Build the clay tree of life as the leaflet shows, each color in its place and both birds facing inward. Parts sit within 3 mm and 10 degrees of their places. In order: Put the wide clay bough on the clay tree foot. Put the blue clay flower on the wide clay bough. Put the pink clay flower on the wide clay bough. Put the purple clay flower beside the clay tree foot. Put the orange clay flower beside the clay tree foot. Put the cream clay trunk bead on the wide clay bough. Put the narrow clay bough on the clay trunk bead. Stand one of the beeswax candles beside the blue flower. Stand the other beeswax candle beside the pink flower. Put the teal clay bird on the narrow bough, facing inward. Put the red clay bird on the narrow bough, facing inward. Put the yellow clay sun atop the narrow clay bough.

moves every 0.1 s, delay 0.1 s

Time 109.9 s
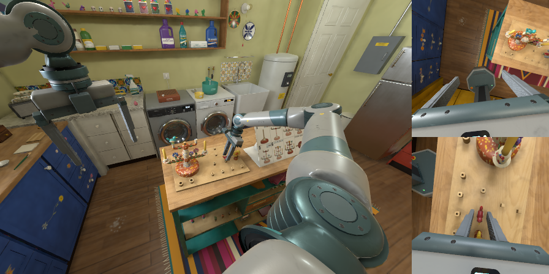C536 R532659407477597492470500595038e603560357 L431566322500600500573500568128e380514255

hold
hold
hold
R500499499500499500490
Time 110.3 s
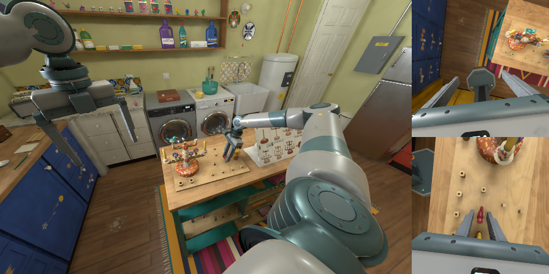C536 R532660407477597493470500595038e603560357 L431566322500600500573500568128e380514256

hold
hold
hold
hold
R500498498501500500485
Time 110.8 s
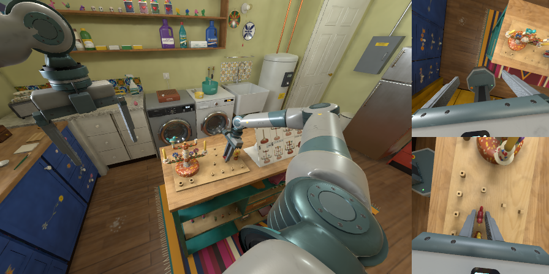C536 R532660407477597492469500595028e603560357 L431566322500600500573500568128e380514256

hold
hold
hold
R500499498500500500492
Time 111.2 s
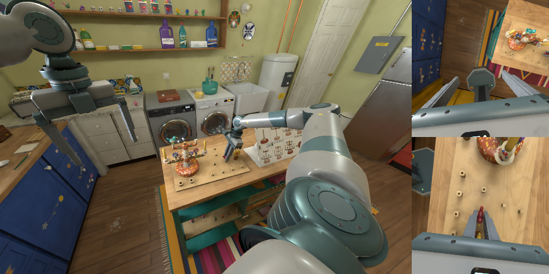C536 R532660407477597493469500595018e603560357 L431566322500600500573500568128e380514256

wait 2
R500496499500500500504
R500492499
R500487499
R499482498500499500500
R497477495500494500500
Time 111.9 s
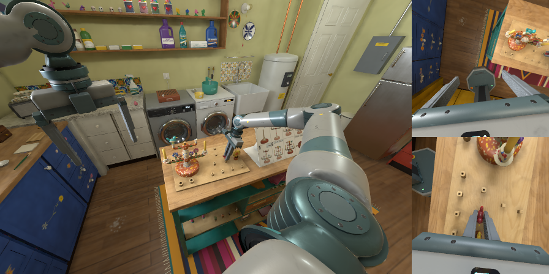C536 R532658407477597493469500595018e604560356 L431566322500600500573500568128e380514255

R494474492500487500500e497493503 Le501501501
R491475490500478500500
R489476489500472500500
R489478488500468500500
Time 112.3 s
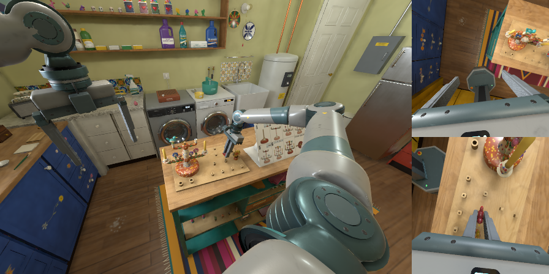C536 R530650405478597489453499588018e603557357 L431566322500600500573500568128e380513256

R489479488500466500500
R488479488500465500500
R488479488500465499500
R487479489500466499500
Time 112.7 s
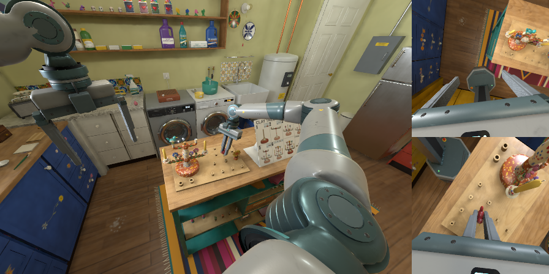C536 R526643402484597482422499563018e599556360 L431566322500600500573500568128e380513255

R487480490499466499500
R487480490499466500500e478490512
R487480491500465500500e476489513
R486480492500466500500
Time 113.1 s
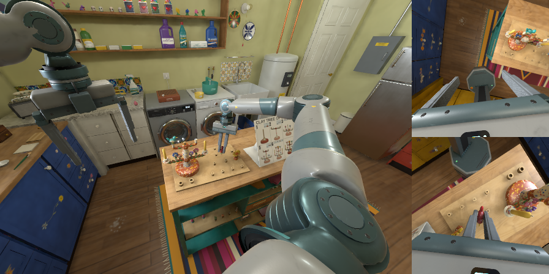C536 R522637399494597477404500527018e592553364 L431566322500600500573500568128e381513255

R486480492500466500500
R486480492500466500500
R486480493500465500500
R486481494500465500500
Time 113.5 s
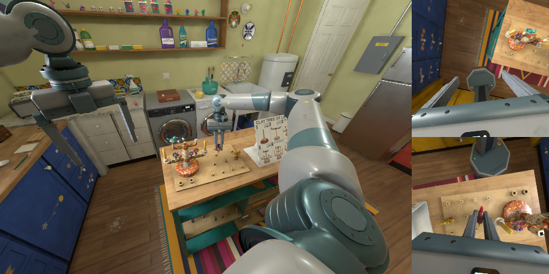C536 R517630397503597476401500486018e585550367 L431566322500600500573500568128e381513255

R485481495500466500500e474489510
R485481495500466499500
R485481496500466499500
R484480497500466500500
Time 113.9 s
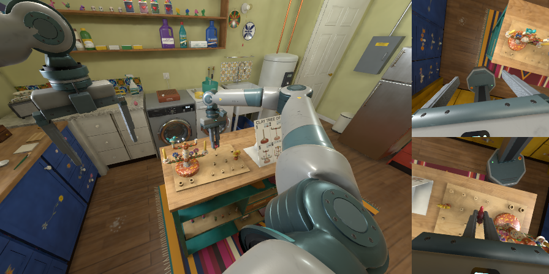C536 R512624395513597480415500448018e578546370 L431566322500600500573500568128e381513255

R484481498500466500500
R484481498500466500500
R483481499500465500500
R483481500500465500500e477488505
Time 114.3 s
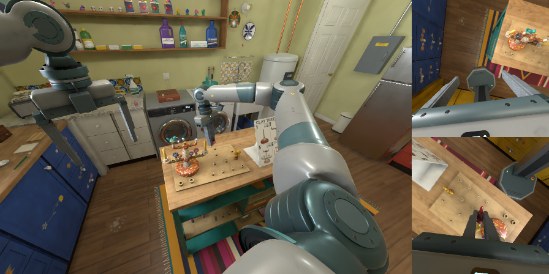C536 R507618395520597486442500418018e571543372 L431566322500600500573500568128e381513255

R482482500500466500500
R482482500500466500500
R482482501500466500500
R481482502500466500500
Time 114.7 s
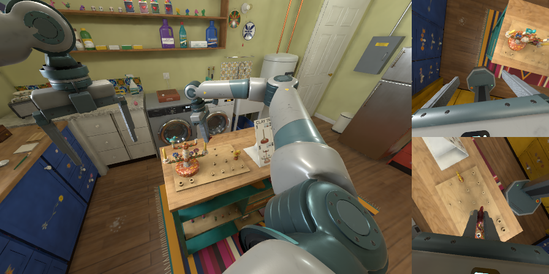C536 R501612396524597495480500402018e565540373 L431566322500600500573500568128e381513256

R480483503500466500500
R475481505501468500500
R472481506501473500500e475487502
R473489506501482500500e475490502
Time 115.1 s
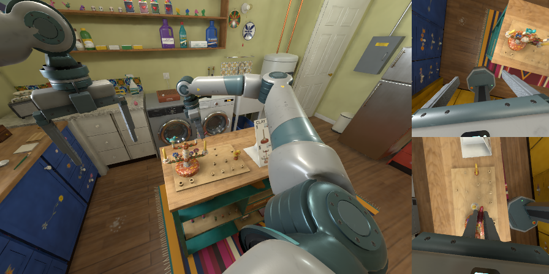C536 R493606398524597505519500402018e559537374 L431566322500600500573500568128e381513255

R479499504e478498503
R488503502e486501502
hold
R499501499
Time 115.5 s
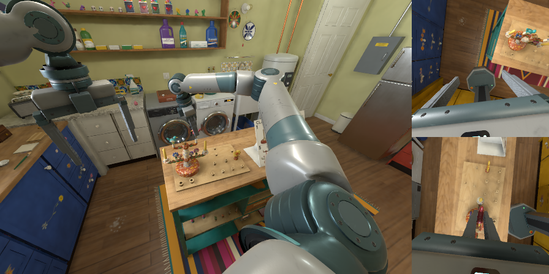C536 R487606400523597508530500405018e555535374 L432566322500600500573500568128e381513256

hold
hold
hold
hold
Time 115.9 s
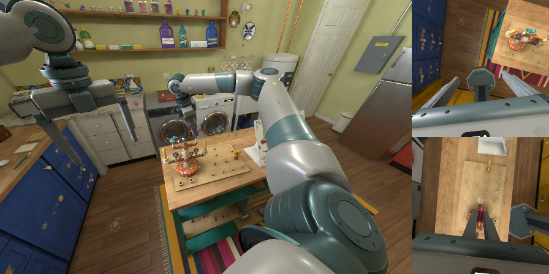C536 R487606400523597508530501405018e554535374 L432565322500600500573500568128e381513256

hold
hold
R501501498499499500500
R501504498499499501500
R501506499
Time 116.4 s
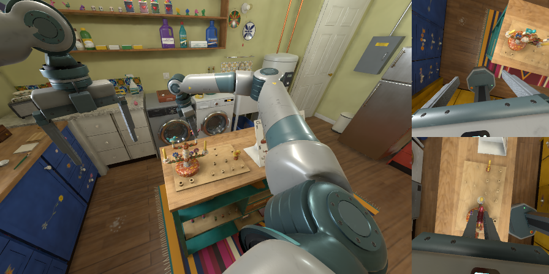C536 R487606400523597507530500405018e554536374 L432566322500600500573500568128e381513256

R500507499
R500508499
R501508498
R501508498
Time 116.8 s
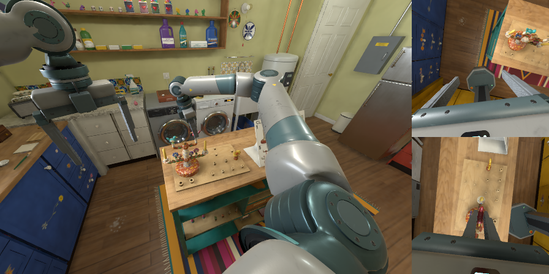C536 R487609400522597507531500405018e555537374 L432566322500600500573500568128e381513256

R501508499
R500504499
hold
hold
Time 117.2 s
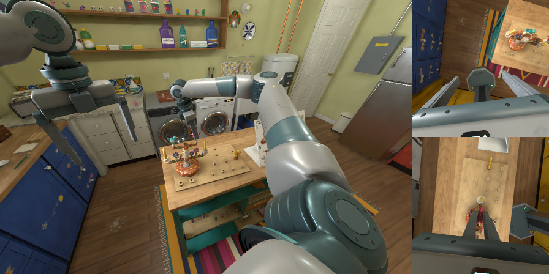C536 R487612400522597507531500405018e555538375 L432566322500600500573500568128e381513256

R500499498500499500515
hold
hold
hold
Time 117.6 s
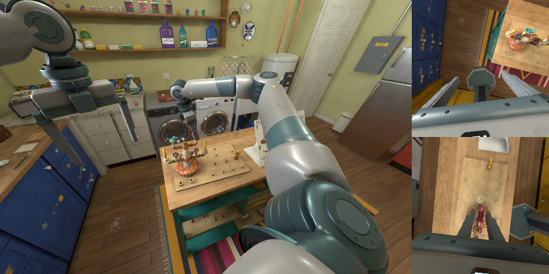C536 R487612400522597507531500405033e555538375 L432566322500600500573500568128e381513256

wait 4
R500498498
hold
hold
R500493498
R500486498
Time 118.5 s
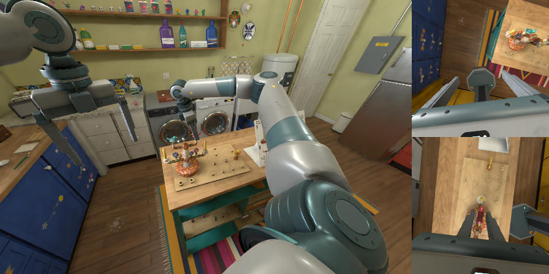C536 R487612400522597507531500405033e555538375 L432566322500600500573500568128e381513256

R500476498
R502469499
R513471502
R528479505500500501500
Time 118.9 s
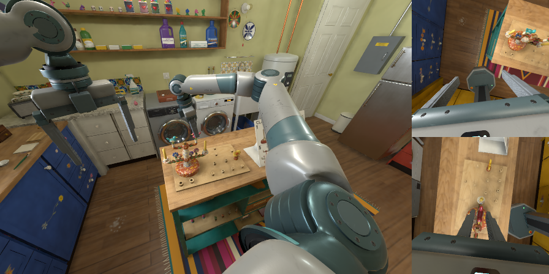C536 R487604400521597507532500405033e556535374 L432566322500600500573500568128e381513255

R545495509
R557508511499501502500
R563520513499501502500e554518488
R563527513499500503500e553520486
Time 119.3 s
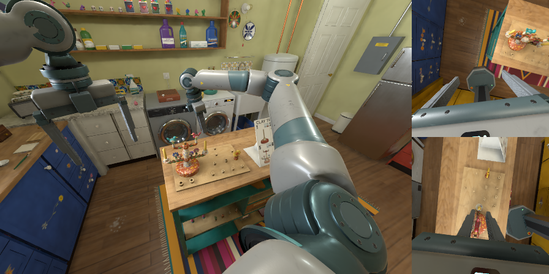C536 R503603404520598506531500405033e573539371 L432566322500600500573500568128e381513256

R561532512
R559535512500500502500
R557539511499500502500
R556541511499500503500
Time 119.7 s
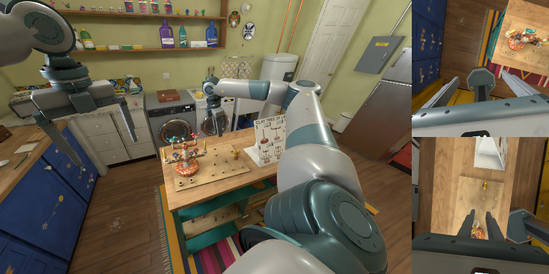C536 R523615408517598506531500405033e590547365 L431566322500600500573500568128e380513255

R555544511
R552545511500500502500
R547546510
R540545508500500501500
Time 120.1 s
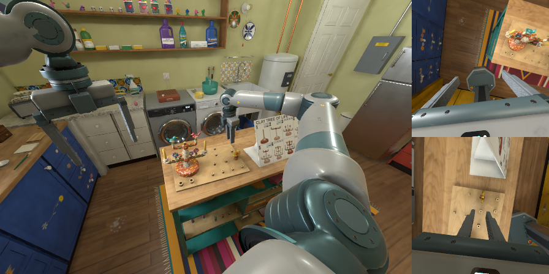C536 R541630412514599504531500405033e601554358 L431566322500600500573500568128e380514255

R527539505
R516530502
R507517500
hold
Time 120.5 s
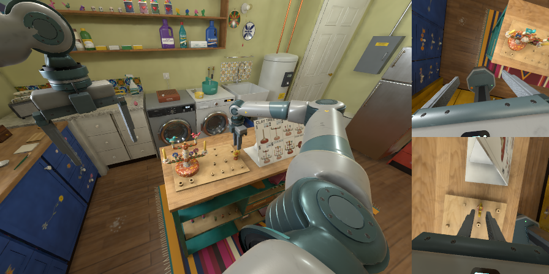C536 R550643415513599504531499405033e603557356 L431566322500600500573500568128e380514255

R500501499
hold
hold
R500507498
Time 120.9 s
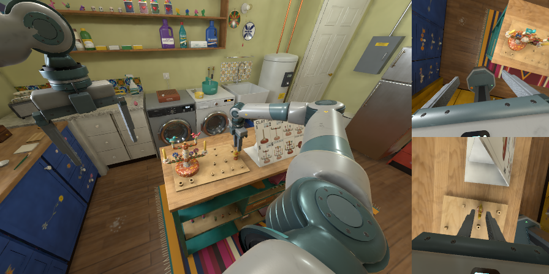C536 R551645415513599504531500405033e604557357 L431566322500600500573500568128e380514255

R500516498
R500525498
R499528499
R499525498
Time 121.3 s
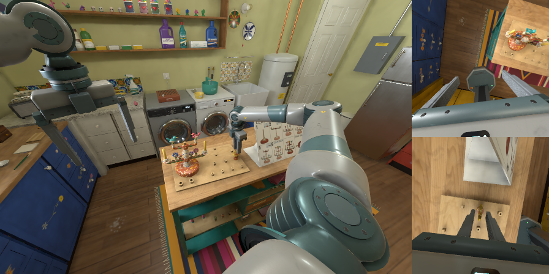C536 R550652415513599504531500405033e602558358 L431566322500600500573500568128e380514256

R499519498e493501506
R500511498e495499504
R500505499
hold
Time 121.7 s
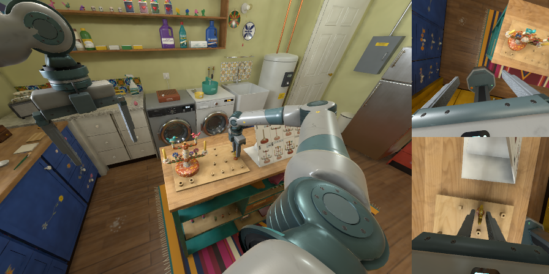C536 R550658414513599504531500405033e601558359 L431566322500600500573500568128e380513255

hold
hold
R500498499501500500488
hold
hold
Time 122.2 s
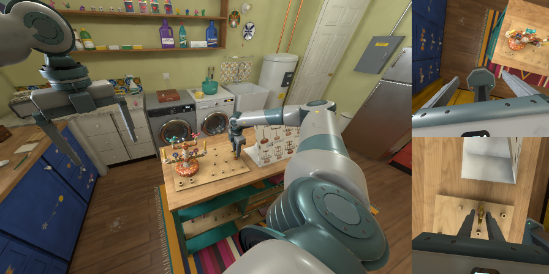C536 R550658415513599504531500405021e601558359 L431566322500600500573500568128e380513255

hold
R500499498500501500487
hold
hold
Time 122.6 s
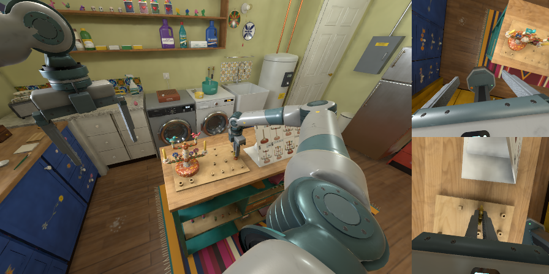C536 R550658415513599505531500405011e601558359 L431566322500600500573500568128e380513255

hold
R500499498500500500495
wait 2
R500496499
R500493499
R500488499
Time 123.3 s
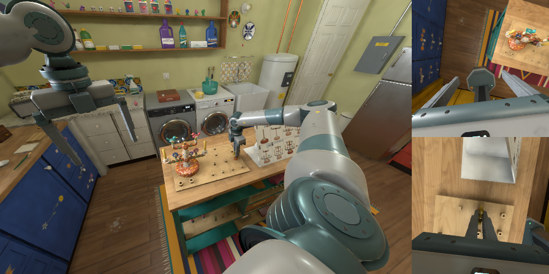C536 R551657415513599504530500405011e601558358 L431566322500600500573500568128e380513255

R498483497
R492474493
R484464487
R470456478
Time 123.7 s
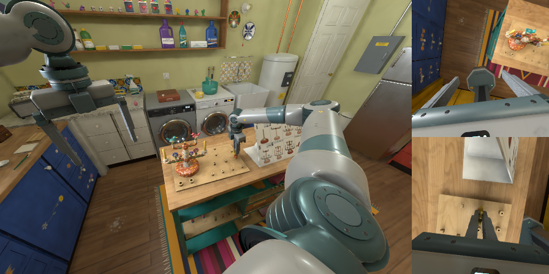C536 R548650413513599505530501405011e602557357 L431566322500600500573500568128e380513255

R457453470
R447454465e479486513
R443455463e472482517
R439457463
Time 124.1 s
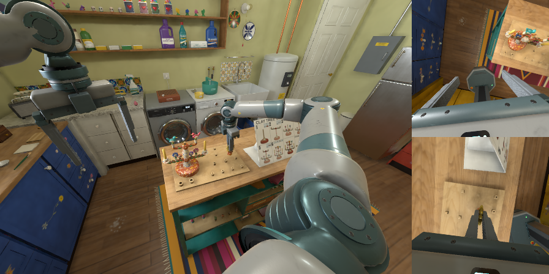C536 R532634403513599505530501405011e598553360 L431566322500600500573500568128e380513255

R438459464
R436460466
R435460468
R433460471e444474520
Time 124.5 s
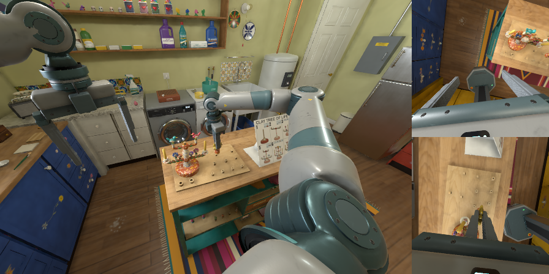C536 R511621392514599505530501405011e584546367 L431566322500600500573500568128e381513256

R432460476e439473518
R431460483e434471515
R431461491e433472511
R435465507
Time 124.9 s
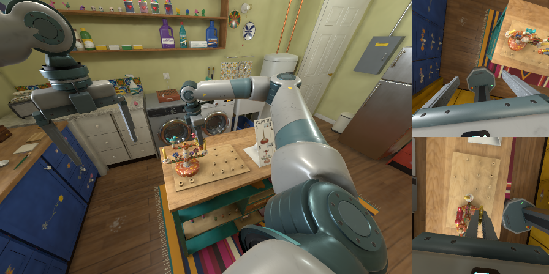C536 R488608386514599504530500405011e563537373 L431566322500600500573500568128e381513256

R443472520
R461487524
R478502521
R492507512
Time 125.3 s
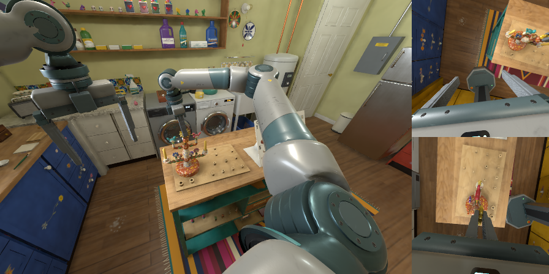C536 R472602393514599504530499405011e547533374 L432566322500600500573500568128e382513256

R499506505
hold
hold
hold
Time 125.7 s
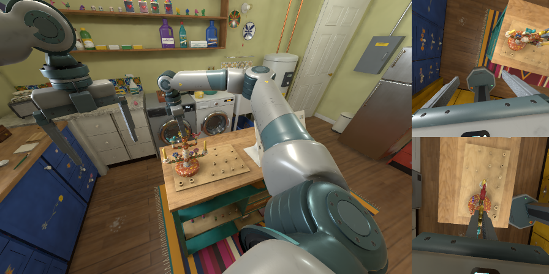C536 R472604395513599504530500405011e546534375 L432565322500600500573500568128e381513256

hold
hold
hold
hold
hold
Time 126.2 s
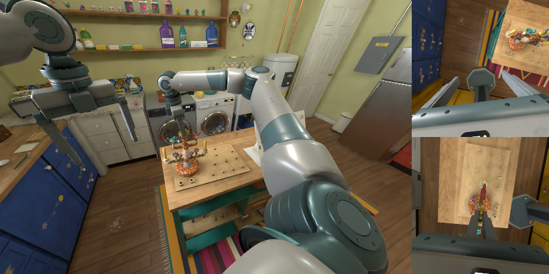C536 R472604395513599504530500405011e546534375 L432566322500600500573500568128e381513256

R500501498
R500504498
R500506498
R500507499
R500508499
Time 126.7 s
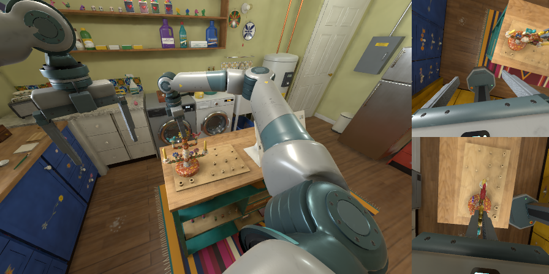C536 R472606395513599504530500405011e546535375 L432566322500600500573500568128e381513256

R500510498
R500510498
R500508498
hold
